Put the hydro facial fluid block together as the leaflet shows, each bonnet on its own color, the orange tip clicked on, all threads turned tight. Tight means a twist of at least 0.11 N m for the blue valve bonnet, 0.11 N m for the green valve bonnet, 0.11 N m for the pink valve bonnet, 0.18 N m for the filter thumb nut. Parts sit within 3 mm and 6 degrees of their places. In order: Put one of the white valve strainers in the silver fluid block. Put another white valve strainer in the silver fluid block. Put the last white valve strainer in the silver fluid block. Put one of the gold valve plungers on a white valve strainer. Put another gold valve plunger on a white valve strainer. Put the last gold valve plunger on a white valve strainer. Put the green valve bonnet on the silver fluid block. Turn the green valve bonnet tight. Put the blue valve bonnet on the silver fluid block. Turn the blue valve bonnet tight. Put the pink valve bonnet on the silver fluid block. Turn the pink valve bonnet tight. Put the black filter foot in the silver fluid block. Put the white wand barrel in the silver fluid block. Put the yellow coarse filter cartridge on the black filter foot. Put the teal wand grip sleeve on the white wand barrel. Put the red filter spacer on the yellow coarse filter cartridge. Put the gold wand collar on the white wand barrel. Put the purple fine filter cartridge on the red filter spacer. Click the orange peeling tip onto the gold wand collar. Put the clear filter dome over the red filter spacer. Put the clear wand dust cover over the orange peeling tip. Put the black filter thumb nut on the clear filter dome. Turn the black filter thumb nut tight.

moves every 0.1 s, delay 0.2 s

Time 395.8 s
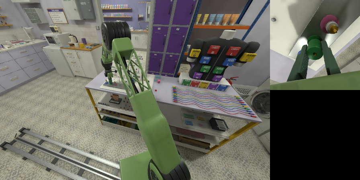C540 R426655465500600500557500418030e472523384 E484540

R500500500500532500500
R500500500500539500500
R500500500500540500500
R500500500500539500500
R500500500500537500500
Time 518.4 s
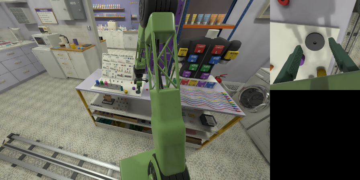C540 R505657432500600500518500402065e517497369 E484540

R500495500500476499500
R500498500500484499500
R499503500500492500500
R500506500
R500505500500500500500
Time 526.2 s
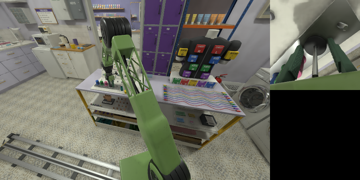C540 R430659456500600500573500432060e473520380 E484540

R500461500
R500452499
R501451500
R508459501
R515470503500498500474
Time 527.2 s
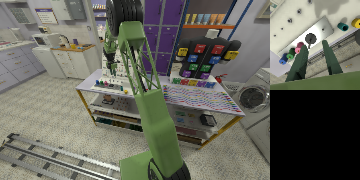C540 R442627459500600501583501445034e485505369 E484540

R553500510502480499500
R553500510502480499500
R552500510501479499500
R552500510501479499500
R552500510502478499500
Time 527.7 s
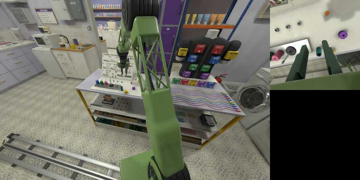C540 R471627464500600504598501481034e501501369 E484540

R550500514502474499500
R546500520502471499500
R538500528502470500500
R531500533501470501500
R523500540501469501500
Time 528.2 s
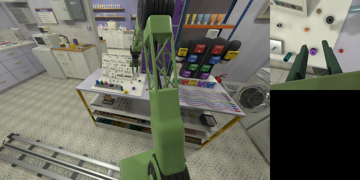C540 R498627473498600507596500530034e516500372 E484540

R515501548502469501500
R507500552502469501500
R502500552502468501500
R499500546502470502500
R499500537502476501500
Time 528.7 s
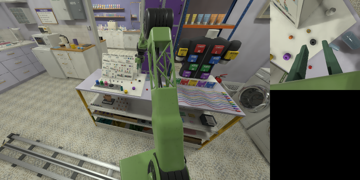C540 R508627497491599506562501578034e523512388 E484540

R499500525502480501500
R499501514502482501500
R500504511501488501500
R500510514500495500500
R500514513500499500500
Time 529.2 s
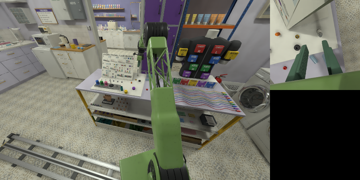C540 R508627513487599503525500597034e524525401 E484540

R500515507
R500510502
hold
hold
hold
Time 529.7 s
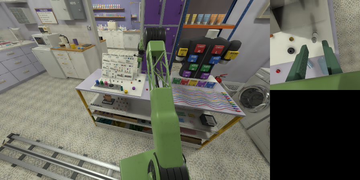C540 R508634517486599503522500597034e525531406 E484540

R499502500
R498507500
R497513500
R498521500
R499525500
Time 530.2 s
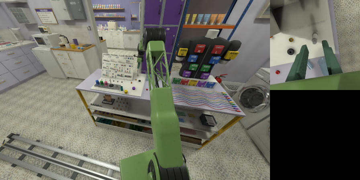C540 R507636517486599503522500597034e524531407 E484540

R500527500
R500526500
R500522500
R500517500
R500508500
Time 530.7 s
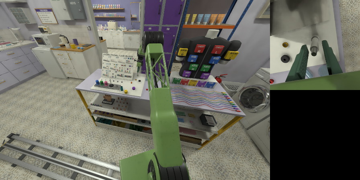C540 R507649517486599503522500597034e524536410 E484540

R500502500500500500480
hold
hold
hold
R500499500
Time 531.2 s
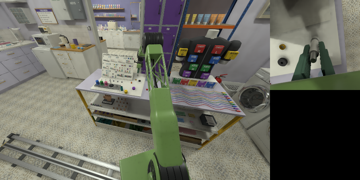C540 R507653517486599503522500597018e523538412 E484540

R500494500
R500486500
R500473499
R500464498
R500465492
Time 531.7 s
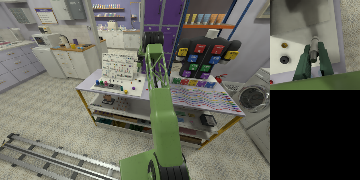C540 R507648517486599503522500597017e524537411 E484540

R500474485500501500500
R500485481500507500500
R500493480500514500500
R500498474499518500500
R500499465499519500500
